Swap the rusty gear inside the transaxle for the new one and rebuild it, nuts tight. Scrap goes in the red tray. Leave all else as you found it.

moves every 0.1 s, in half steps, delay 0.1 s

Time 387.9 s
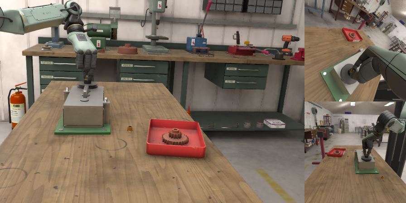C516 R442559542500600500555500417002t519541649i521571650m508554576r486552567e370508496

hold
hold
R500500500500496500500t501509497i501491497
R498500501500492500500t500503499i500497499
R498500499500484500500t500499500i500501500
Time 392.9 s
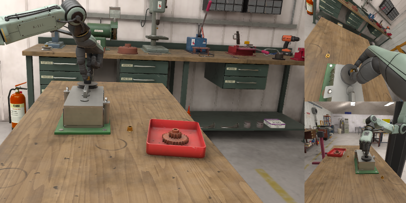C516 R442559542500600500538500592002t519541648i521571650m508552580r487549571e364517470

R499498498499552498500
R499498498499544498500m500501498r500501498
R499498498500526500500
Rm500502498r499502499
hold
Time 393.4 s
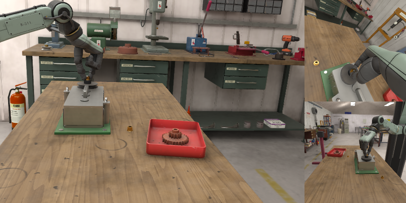C516 R442559542500600500570500572002t519541648i521571650m508553577r487550568e356518468

hold
R498498499498512499500t503516495i503481493
R498500499498524499500t503518494i504479492
R498500499500532500500
R499498498500538500500i503479492
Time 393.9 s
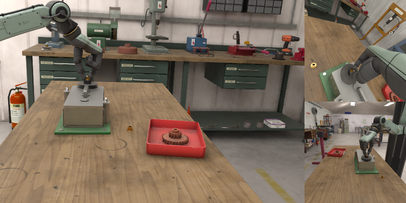C516 R442559542500600500578500563002t520541648i523571650m508554576r486552568e355519467

R498498501498536501500
R498498501498532501500
R499498498498530501500
R498498499500528500500
R498498499500526500500
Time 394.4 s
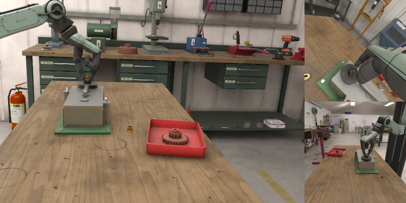C516 R442559542500600500594500535002t520541648i521570650m508554575r486552568e354519469

R498498499498524501500
R498498499498520501500
R498498499498518501500
R498498499498516501500
R498498499500514500500
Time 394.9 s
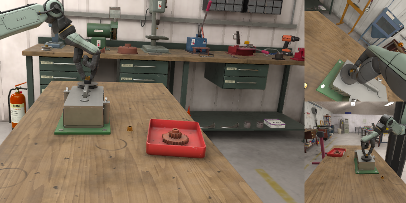C516 R442559542500600500599500515002t520541648i521570650m508554575r486552568e355518471

hold
hold
R498498499498500501500
hold
hold
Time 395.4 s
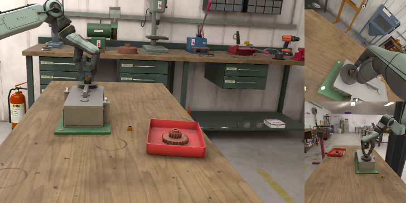C516 R442559542500600500599500510002t520541648i521570650m508554575r486552568e355518472

R498498499500508500500
R498498499500518500500
R498498499498524501500
R498498501498526501500
R498498499498526501500
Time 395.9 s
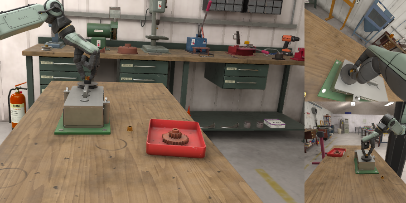C516 R442559542501600500600499496002t520541648i521570650m508554575r486552568e356518474

R498498499500524500500
R498498499501520502500
R498498499499518502500
R498498499498516501500
R498498499500514500500
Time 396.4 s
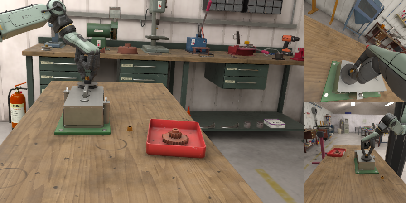C516 R442559542500600500597500476002t519541648i521570650m508554575r486552568e358516478

R498498499500508500500
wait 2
Rt502509498i501490497
Rt500501500i500500501
Rt500499500i500501500
hold
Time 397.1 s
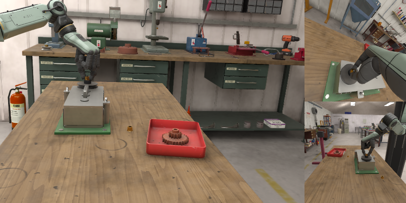C516 R442559542501600500596500471004t518540648i521571651m508554575r486552568e359516480

Rt500499500i500500499
Ri500500499
Rt500495500i499504500m500500501r500500501
Rt501492500i499509499m500500502r500498505
Rm500498508r501497508
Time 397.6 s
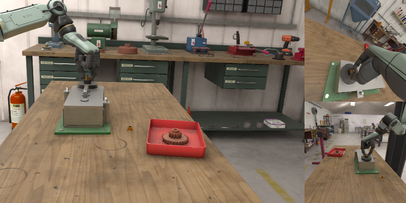C516 R442559542500600500596500471009t518537648i521575650m508554576r486552568e359516480

Rt501497500i500504500m500499505r501497508
Rm499499508r500499506
Rm499500506r500500504
Rm500500506
hold
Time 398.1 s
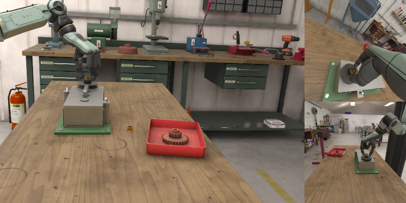C516 R442559542500600500596500471016t519532648i521581650m508552586r486549579e359516480

Rm500500502r500500501
hold
Rm500500501
R500500500500486500500t500499500
R500500500500462500500t500505499i500494499m500500499r500500499
R499500498500458500500t500501500i499498500m500500501r500499500
R499498498500478500500t500502500i500497499m500500501r500499500
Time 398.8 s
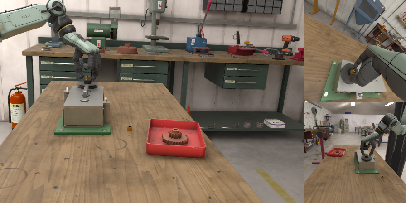C516 R442559542500600500599500484015t519532648i521580650m508552589r487549580e358517477

Rt501509498i501491497m500500498r500500498
Rt500499500i500499500m499500500r500501500
Rt501505499i501495499m500500499r500501499
Rt499495502i499505502m500500502r500500501
Rt500498501i500503501
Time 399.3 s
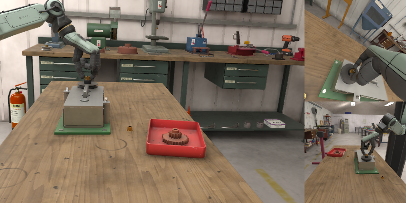C516 R442559542500600500600500494008t520537647i521575649m508552589r487549579e357517475

Rt499500501i499504501
Rt500505500r500500501
R502500499500502500500
R502500499500504500500t500505500
R500500500500504500500t500504500
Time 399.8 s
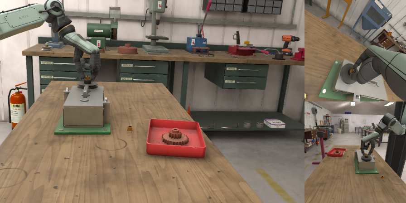C516 R442559542500600500600500493007t519539649i520578650m508552590r487548580e357517475

R500500500500506500500t500502499i500497499m500500499
R500500500500510500500t501507498i501491498m500500497r500500497
R500500500500514500500t501514495i502485496m500499496r500500496
R501500502500520500500t502518494i503483495m500500496
R502500499500526500500t502518494m500500496r500500496
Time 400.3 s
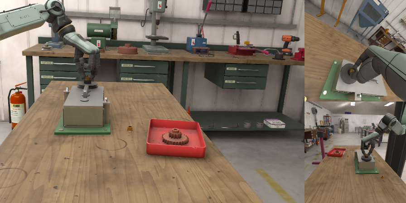C516 R442559542500600500599500485002t519542648i521573649m508552587r487549577e357517476

R502500499500526500500t503518494i503485495m500500496
R500500500500524500500m500500496r500500497
R500500500500520500500t504519493m500500496r500501497
R500498500498518501500m500500496r500501497
R500498500498516501500
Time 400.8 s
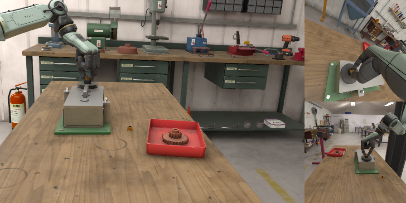C516 R442559542500600500593500464000t517543648i523572649m508552581r487549572e360515481

R502500499500514500500t506518494m500501497r500501497
hold
hold
R502500499500502500500t506514496i501489497m500501499r500501499
Rt502505499i500496499m500500501r500500501
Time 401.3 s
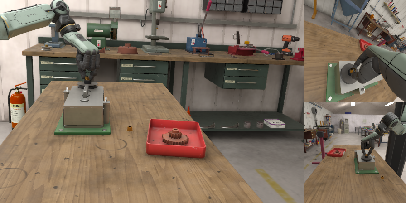C516 R442559542500600500589500455001t517543648i523572649m508553577r487550568e361514484

Rt500500499i500501500
Rt500500499m500499501
R499500498t501500500i500501500
Rt501500500i500501500
Rt501498500i500503500
Rt501492500i498508500m500500503r500499503
Rt502491500m500500507r500499506
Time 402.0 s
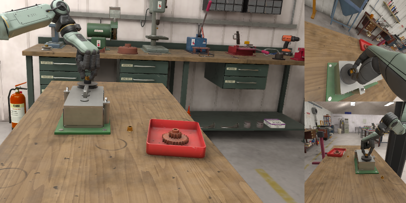C516 R442559542500600500589500454006t517539648i523575649m508553578r487550569e362514484

Rt502494501i498505501m500500507r500499507
Ri499501501m500500507r500499506
Rm500499504r500499504
Rt501500500m500500503
Rm500500502r500500502
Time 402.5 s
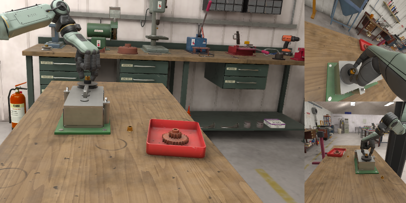C516 R442559542500600500589500454017t518531649i520581650m508552587r487548578e362514484

Rr500500501
R500498500
R500490500m500501501
R499478502500498500500
R497462503500492500500
R492452508500482500500
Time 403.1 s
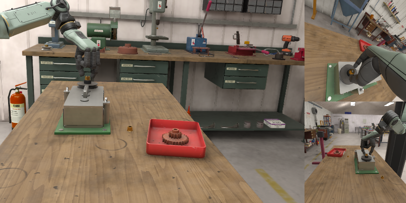C516 R442556542500600500589500455017t519531649i520581650m508553589r487548580e362514484

R480460518500474500500
R467472530500468500500
R457482541500464500500
R454490544500464500500
R452496546501464502500
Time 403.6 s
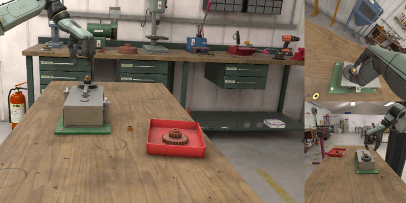C516 R434547549501600500598499482017t519531649i520581650m508553589r487548580e358515482

R450502547501464502500
R455512541500464500500
R461520538500464500500
R467528532502466501500
R474536526502466501500
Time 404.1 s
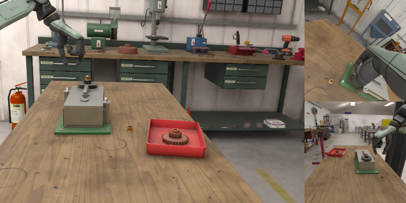C516 R422550561501600499599500516017t519531649i520581650m508553589r487548580e354517480

R478544518501464502500
R481550515500464500500
R487556512502464499500
R491558511502464501500
R491562506502466501500
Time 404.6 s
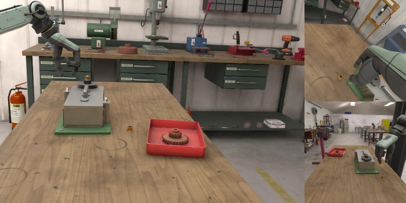C516 R416563566500600499588500548017t519531649i520581650m508553589r487548580e351518474

R495564504502466499500
R497564503502468499500
R498558501500470500500
R499544498500478500500
R502528499502488501500
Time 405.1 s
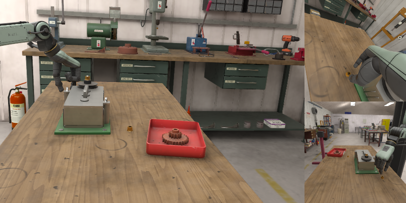C516 R415579567500600499569501572017t519531649i520581650m508553589r487548580e350519470

hold
R499502498
R499500498500500500500
hold
hold
R498506501500496500500
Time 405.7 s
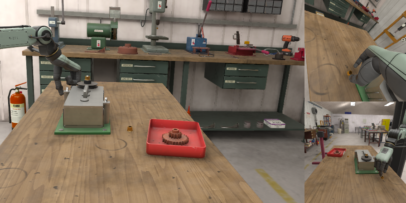C516 R415581567500600500566500575017t519531649i520581650m508553589r487548580e350519470

R498514501500494500500
R498522501500494500500
R498526501500494500500
R500522500
R500514500
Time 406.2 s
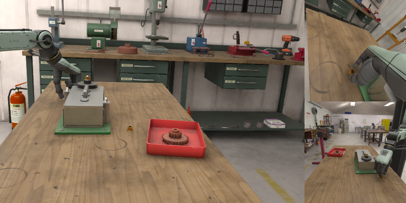C516 R415586567500600500563500578017t519531649i520581650m508553589r487548580e351519470

R500508500
hold
hold
Rt500503500i500496500
Rt500505500i500495500
Ri500494500
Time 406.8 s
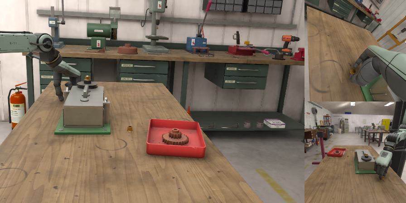C516 R415588567500600500563500578016t519532649i520580650m508553589r487548580e351519471

Rt500504500i501494500
Rt500504500i501494500
Rt500504500i501493500
Rt500504500i501493500
Rt500502500
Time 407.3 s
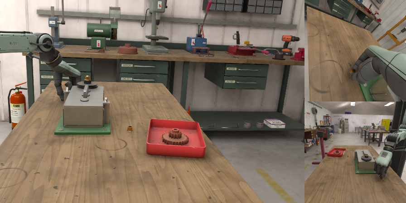C516 R415588567500600500563500578005t519539649i521573651m508553590r487548580e351519471

Rt500504499i501494498m500500499r500500499
Rt501510497i502490496m500500496r500500497
Rt501514496i502487495r500500496
Rm500500496
R500498500t502513496i502486495m500500496r500500497
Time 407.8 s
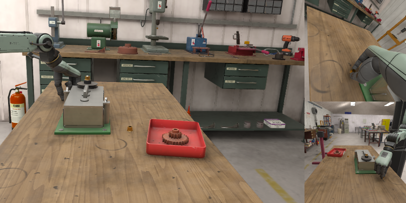C516 R415588567500600500563500578003t519540649i522570650m508553586r487548577e351519471

R500494500m500500496r500500497
R500486500m500500496r500500497
R500482500m500500496r500501497
R500482500i502487496r500501497
R500484500m500500497r500501497
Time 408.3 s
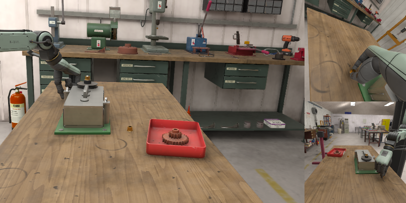C516 R415585567500600500563500578003t519540648i522570650m508553580r487549572e351519470

R500488500m500500497r500501497
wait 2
Rm500501499r500502499
hold
R501494502500496500500
R500486500500492500500
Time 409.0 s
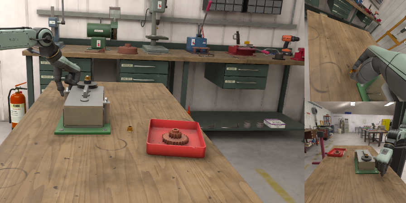C516 R415583567500600500563500578003t519540648i521570651m509554576r487552568e350519470

R501474498500484500500
R501462496500476500500
R502454493500470500500
R505452488500466500500
R506456484500464500500
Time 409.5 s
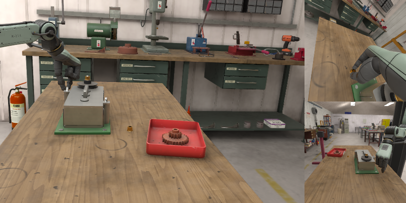C516 R415575566500600500548500588003t519540648i521570651m509554576r487552567e351519470

R507460479500464500500
R507464473501464502500
R508468469499464502500
R511474464498464501500
R512480459498464501500
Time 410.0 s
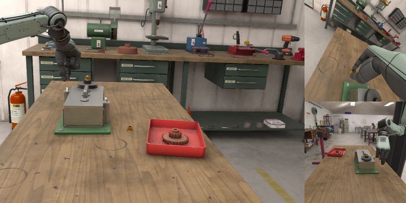C516 R417564560500600500515500599003t519540648i521570651m509554576r487552567e355518470

R513484455499464502500
R515490450501464502500
R518496445498464501500
R517500441498466501500
R517500439499466502500
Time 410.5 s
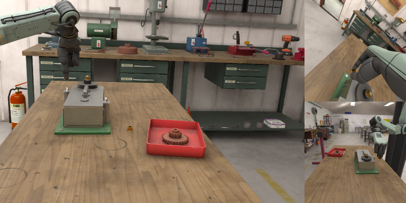C516 R421560547501600501480499598003t519540648i521570651m509554576r487552567e361517470

R517500439498464501500
R517502441498464501500
R516502446496466501500
R515502455496474501500
R508502469498482501500
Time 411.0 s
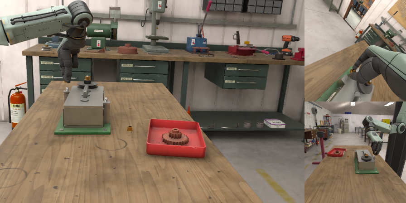C516 R425560531501600501449499586003t519540648i521570651m509554576r487552568e368516470

R504502482498490501500t503513496
hold
hold
R501502502498500501500
hold
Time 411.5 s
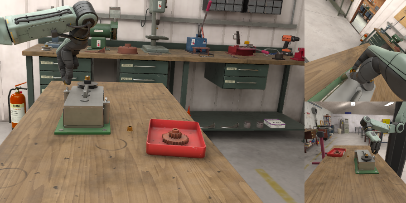C516 R426561526500600500442500581003t520540648i521570651m509554576r487552567e371515470

R500500500
R499502498
R499508498
R500512500
R500512500
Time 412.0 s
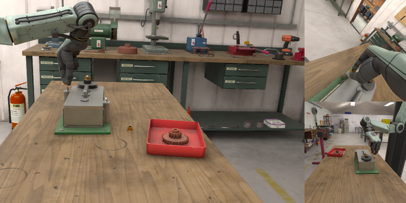C516 R427562526500600500442500581003t520540648i521570651m509554576r487552567e371515470

R500510500
R500510500
R500508500
hold
hold
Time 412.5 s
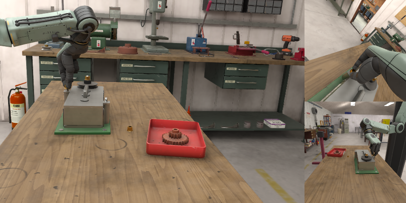C516 R427565526500600500442500581003t520540648i521570651m509554576r487552567e371515470

hold
R500502500
R500506500
R499508498
R499506498500502500500
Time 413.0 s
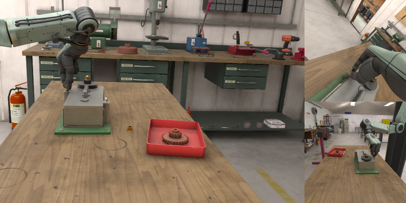C516 R427565526500600500442500581003t520540648i521570651m509554576r487552568e371515470

R499504498500512500500
R499502498500522500500
R499502498500534500500
R499502498500546500500
R499502498500564500500
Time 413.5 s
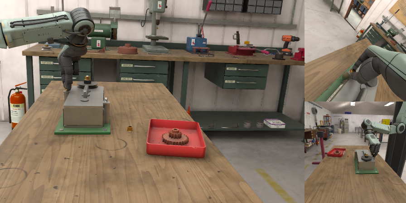C516 R427566526500600500456500590003t520541648i521570651m509554576r487552567e367516468

R499502498499580498500
R498502499499582498500
R498502499499578498500
R498502499500574500500
R499502498500568500500
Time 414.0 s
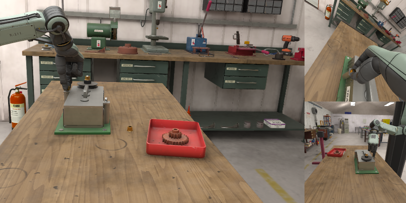C516 R427566526500600499522501598003t519541648i521570651m509554576r487552568e348520460

R499502498499562498500
R498502499499560498500
R498502499499556498500
R498502501499552498500
R498502501499552498500
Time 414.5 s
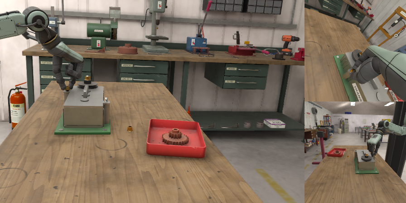C516 R427566526499600500572500569003t520541648i521570651m509554576r487552567e338520455

R498502501500552500500
R498502501500554500500
R498502501500556500500
R498502501498558501500
R498502501498562501500
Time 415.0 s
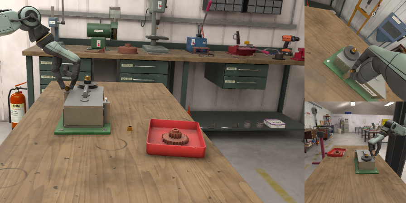C516 R427566526500600501597500526003t520541648i521570651m509554576r487552568e338520454

R498502501498568501500
R498502501498572501500
R498502501498578501500
R499502502498584501500
R499502502498586501500
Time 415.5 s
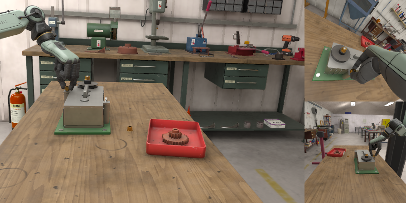C516 R427566526500600501592500462003t520541648i521570651m509554576r487552568e347520464

R499500502498582501500
R501500502499552502500
hold
R498500501
R498500501500500500500
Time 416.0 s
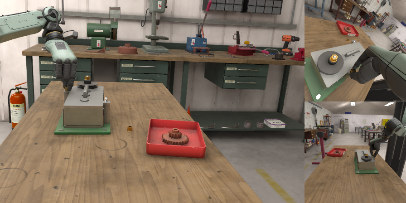C516 R427566526500600500558500419003t519541648i521570651m509554576r487552568e356517478

hold
Rt501509498i502489497
R500502500500496500500t501503499i501496499
R500502500500492500500t500499500i500501500
R498502501500486500500
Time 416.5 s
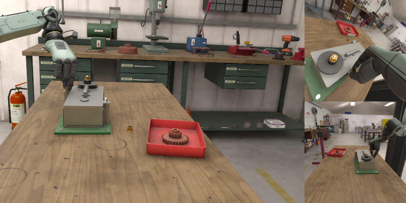C516 R427566526500600500559500419003t520540648i522571651m509554576r487552568e356517478

R501504502500474500500t500499500
R501502502501450502500i500501500
R500500500500428500500t500497500i499502500
R498498499502420499500t500494500i499507499m500499503r500498503
R498498499502420499500i499507498m500498505r500497507
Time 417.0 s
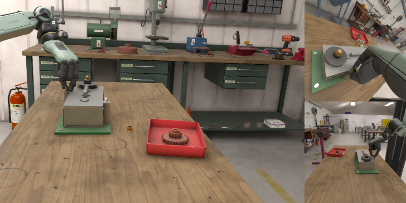C516 R427567526499600499585500447007t520538648i521574651m509554576r487552568e350519469

R500500500502424499500t500497500m499499509r500497508
R502500499501430498500i500501500m499501506r500499507
R502500499501436498500t500501500m500500503r500500505
R500500500502440499500i500498500m500500503
R500498500502444499500i500498500m500500503r500500502
